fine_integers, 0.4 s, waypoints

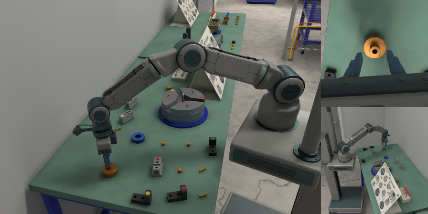R 566 442 916, 0 0 -100, 66 -75 0, 50. Base. Camera -47 1029 1679, 44 -71 -55, -86 -51 -4
56601,44185,91563,29395,11080,53,4964,0,0,0

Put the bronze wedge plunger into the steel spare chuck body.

56667,44187,88117,29391,11082,47,4964,3,0,0
